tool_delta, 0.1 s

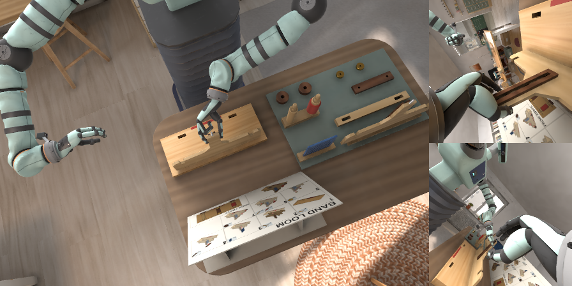R -434 865 307, 66 70 26, 66 -71 25, 30, tips 12 18 104, 18 61 105, 3 61 105. L -100 937 317, 30 46 -84, 93 4 35, 20, tips 12 -18 104, 13 -64 105, 5 -38 52. Base. Camera 1117, -10 95 30, 99 10 0

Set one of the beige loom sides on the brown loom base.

R500500500500500500501t501500500i500500500m500501500 L500501500500500499499t500501500i500499500 B500500500
